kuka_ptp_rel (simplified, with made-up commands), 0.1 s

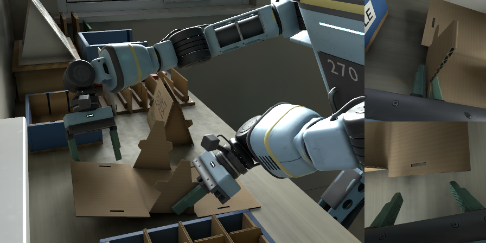R joints 97 21 -58 34 90 -85 91, 665 -223 792, -5 50 -86, 100 10 -1, 88. L joints 108 17 -114 106 -163 74 109, 556 20 788, 78 -11 -61, -11 -99 3, 3. Torso joints 384. Camera 816 655 1268, -36 -85 -40, -92 39 0

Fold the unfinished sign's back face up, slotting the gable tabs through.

R: PTP_REL {A1 0.05, A2 -0.55, A3 -0.05, A4 -0.59, A5 -0.11, A6 0.10, A7 -0.31}
L: GRIP(0.0)
